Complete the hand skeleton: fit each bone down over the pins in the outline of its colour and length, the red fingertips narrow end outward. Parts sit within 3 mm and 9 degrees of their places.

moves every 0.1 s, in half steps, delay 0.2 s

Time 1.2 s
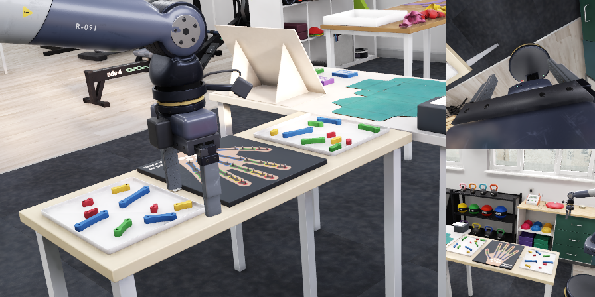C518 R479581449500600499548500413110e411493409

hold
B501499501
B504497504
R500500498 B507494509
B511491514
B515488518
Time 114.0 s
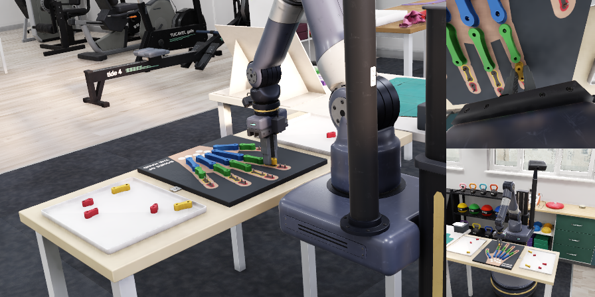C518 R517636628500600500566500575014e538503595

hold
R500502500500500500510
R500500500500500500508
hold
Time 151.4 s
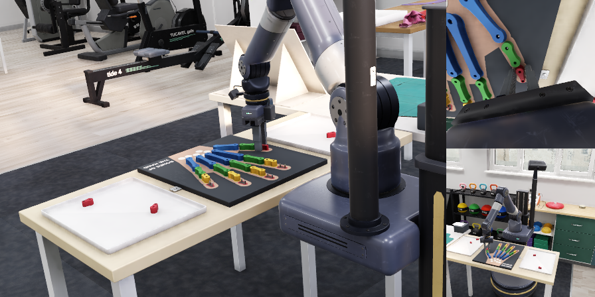C518 R513636660500600500545500589022e536513611

R508464501500512500503
R525466508500532500500
R544474515500556500500
R557486522500574500500
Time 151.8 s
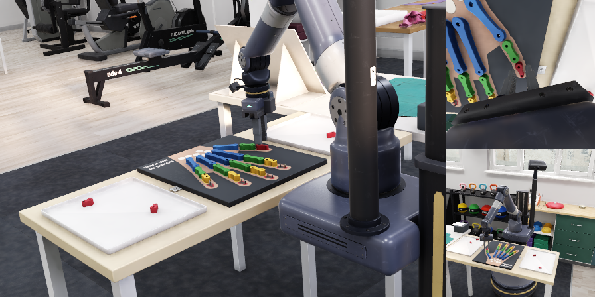C518 R514629661500600500551500586025e539510608

R563494523500582500500
R565498525500584500500
R565500525500586500500
R565500525500586500500
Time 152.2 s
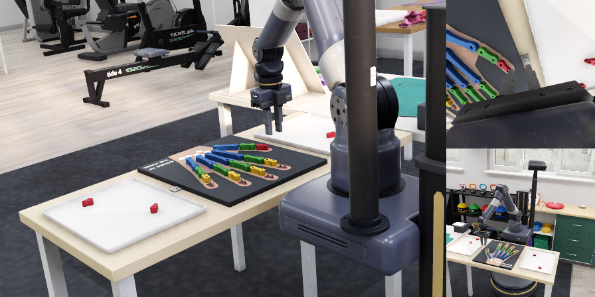C518 R526627665500600500589500546025e546509609

R565498525500586500500
R565498523500586498500
R565500523500586498500
R565500523500586500500
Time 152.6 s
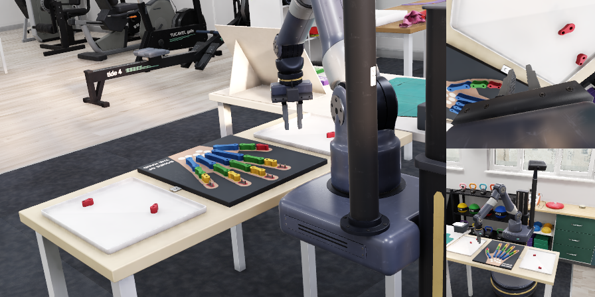C518 R540627671500600500598500483025e552510612

R565500525500586500500
R565506525500586498500
R561512522500582498500
R552520519500570500500
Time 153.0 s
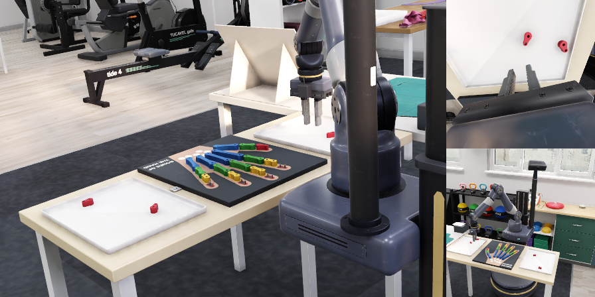C518 R554627676500600499568500427025e559512615

R540522515502554500500
R523520508500532498500
R510514502500512498500
R500508498
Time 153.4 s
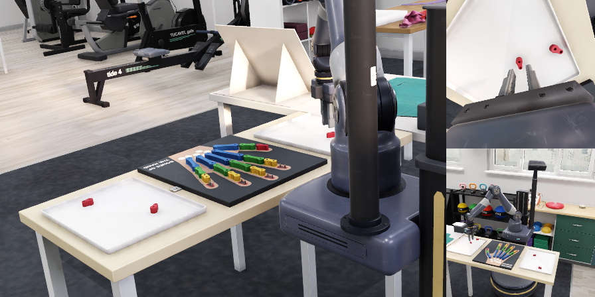C518 R565631680500600500526500404025e563515619

R500502498
hold
hold
hold
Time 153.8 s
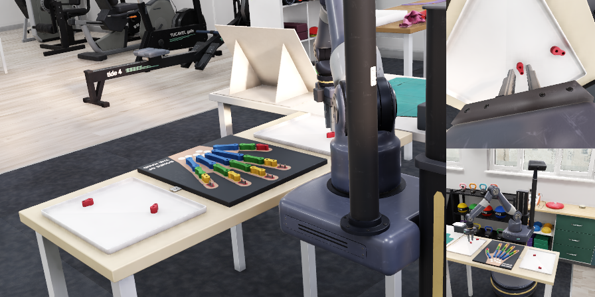C518 R565633680501600500524499403025e563515620

hold
R498500498
hold
R498498498
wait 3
R500510500
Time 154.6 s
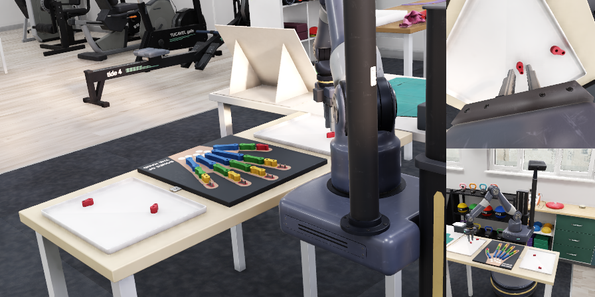C518 R565633680501600500524499403025e563515620

R500522498
R500526498
R500522498
R500512500
hold
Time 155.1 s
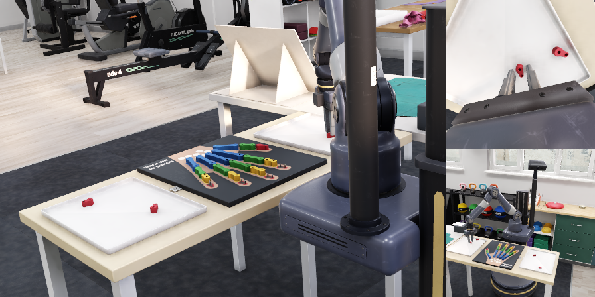C518 R565637679501600500524499403025e563518622

hold
R500500498500500500475
hold
hold
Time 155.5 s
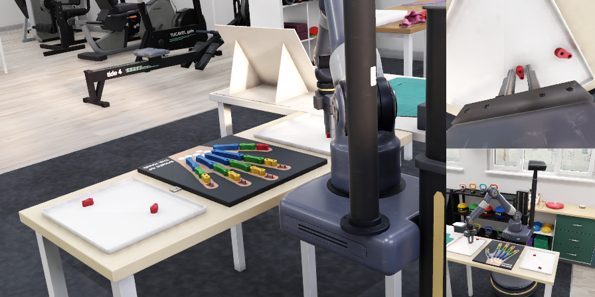C518 R565638680501600500524499403023e563518623

hold
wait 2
R500486498
R500472498
R499460496500496500500
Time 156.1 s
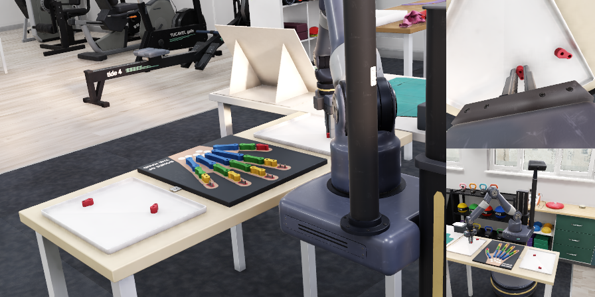C518 R565638680501600499524499403015e563518622

R494456489500488500500
R477458468500466500500
R463468445500442500500
R451480427500424500500
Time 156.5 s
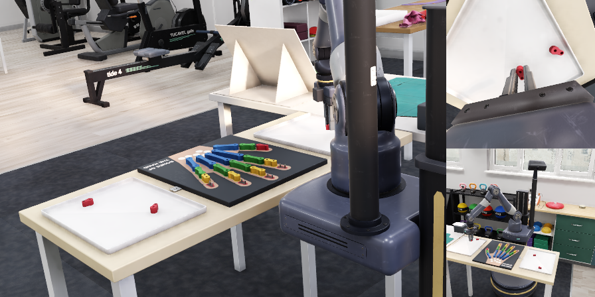C518 R564630678501600500531500405015e561512616

R444492420500414502500
R443500417498412502500
R441500415498410500500
R441500415500410500500
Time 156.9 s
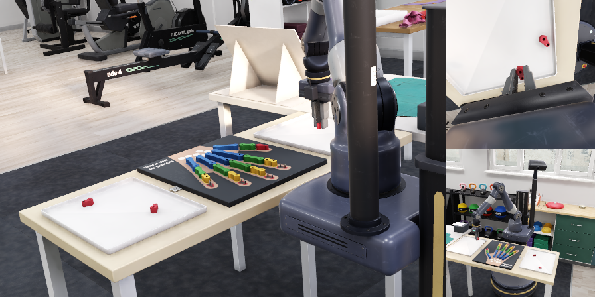C518 R552627662500600500578500438015e556505605

R443498417500410500500
R443498415498410500500
R443500415498410502500
R443504417498410502500
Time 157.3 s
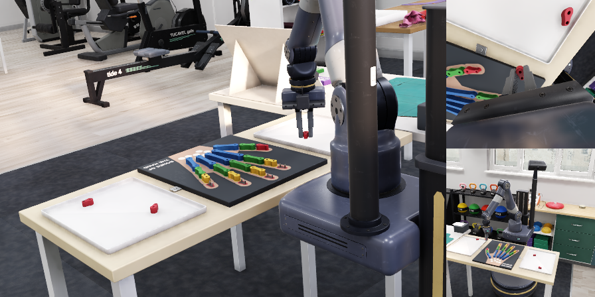C518 R539627644501600500600499501015e551500594

R444510420500412502500
R453516431500426502500
R464518447498444502500
R479516470498468500500
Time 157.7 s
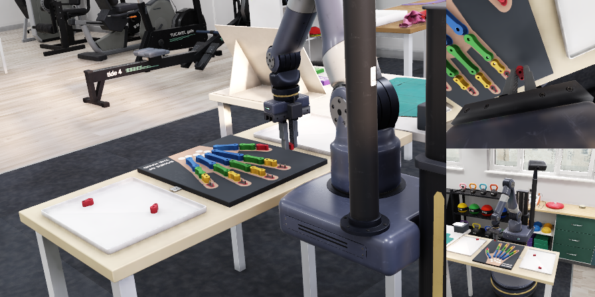C518 R527628627501600501579499562015e546498587

R494512489500488500500
R500508498
hold
hold
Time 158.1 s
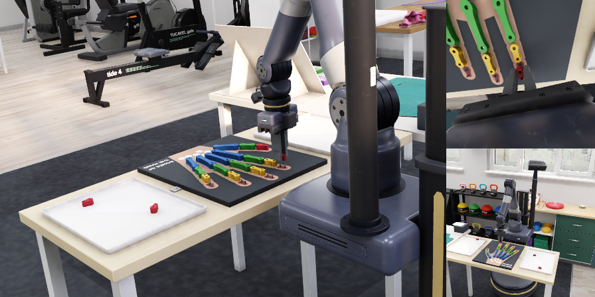C518 R523632622500600500564500577015e544499588

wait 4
R502500502
hold
hold
hold
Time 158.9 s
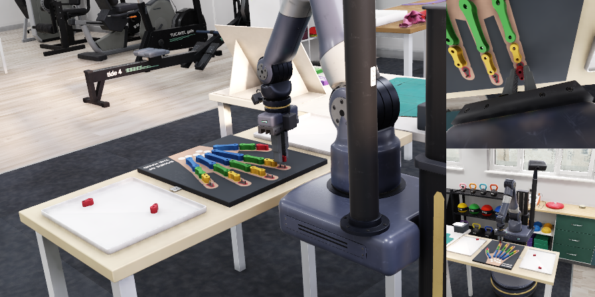C518 R523632622500600500564500577015e544499588

R500504498
R500510498
R500514500
R500514502
R502514500
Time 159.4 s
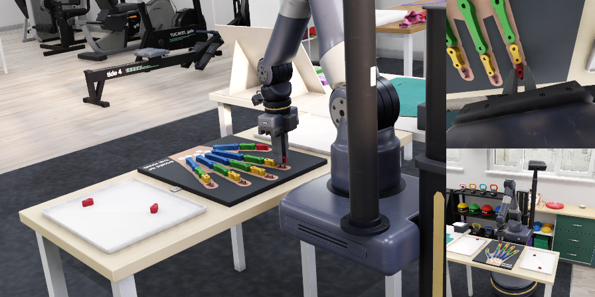C518 R523633622500600500564500577015e543500590

R502512500
R502508500
R500504500500502500500
hold
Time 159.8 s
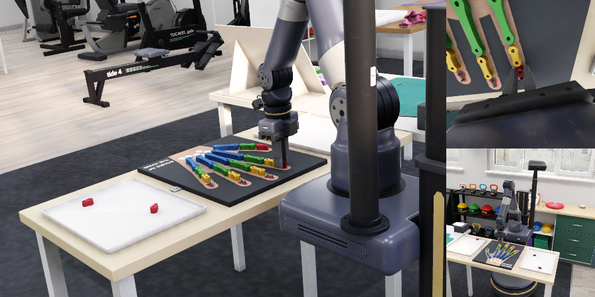C518 R523636622500600500564500577015e541501592

hold
R502502500500500500510
R502500500500500500507
hold
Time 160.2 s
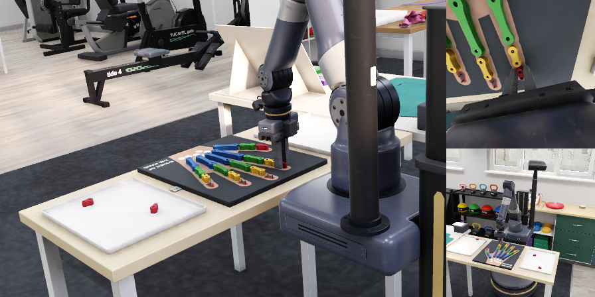C518 R523636622500600500565500576015e541501592

hold
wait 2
R500488498
R500478498
R496468497500496500500
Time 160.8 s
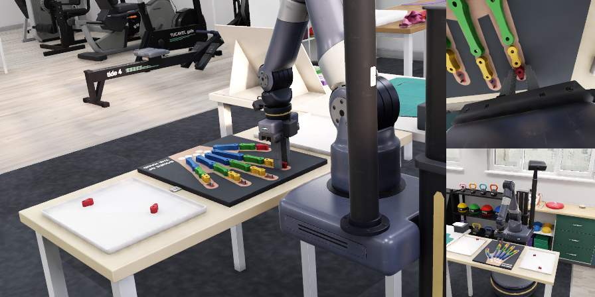C518 R523636622500600500565500576022e542501591

R487464494500490500503
R463466478500472500500
R440474461500454500500
R421486452500440500500
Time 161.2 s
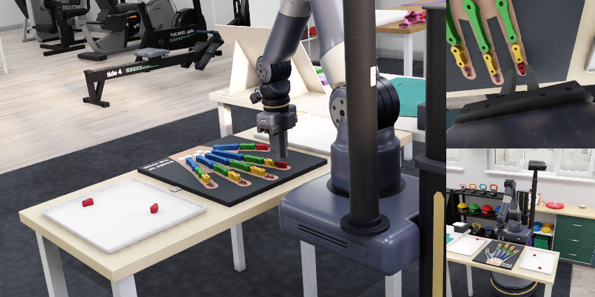C518 R521629621501600500560500580025e544498584

R412496447498432502500
R408500444498428502500
R408500442500428500500
R406500442500428500500
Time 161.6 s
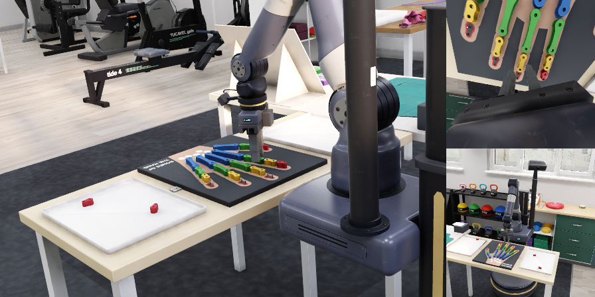C518 R503627611501600500518500598025e537498579

R406500444498428502500
R406500444498428502500
R406502442500428502500
R408502442500428502500
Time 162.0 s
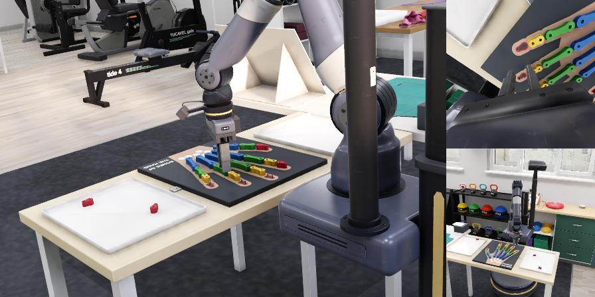C518 R483627599501600500465500594025e526501575

R408500444498428502500
R408504444498430500500
R412512447500432500500
R425520453500440502500
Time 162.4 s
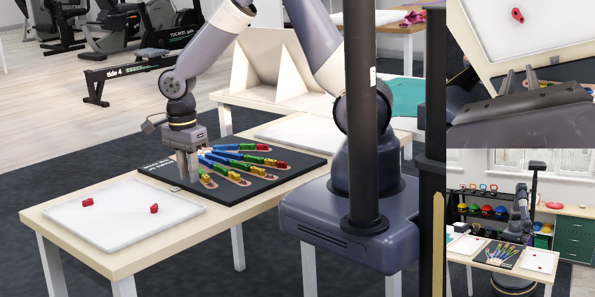C518 R462627587501600500422501562025e514507571

R443524464500454502500
R469522481500474502500
R489516494498490502500
hold
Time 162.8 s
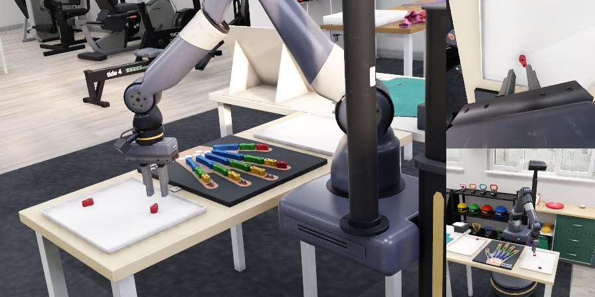C518 R447631578501600501403501526025e504513568

hold
R502498500
hold
R502500500
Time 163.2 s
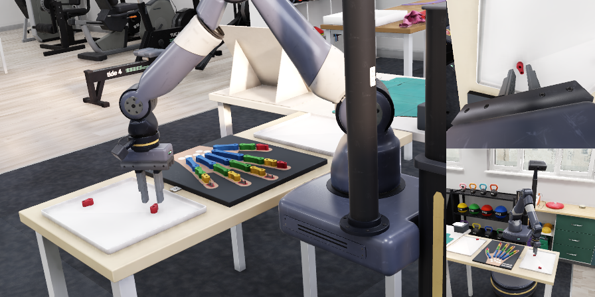C518 R446633578500600500403501524025e504514568

R502510500
R502520500
R502524500
R502522500
R502512500
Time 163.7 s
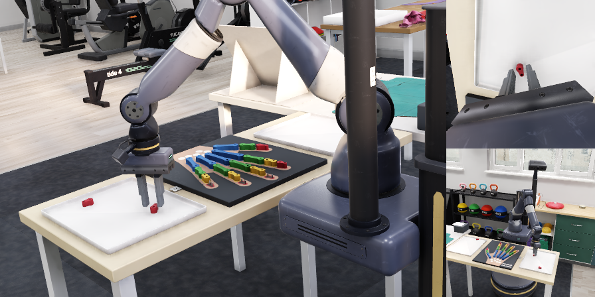C518 R446637578500600500403501524025e502516569

R502504500
hold
R502498500502500500475
hold
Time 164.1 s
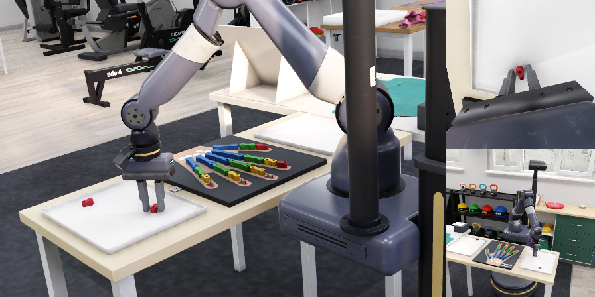C518 R446639578500600500403500524025e501517569

R502498500500500500500
hold
hold
hold
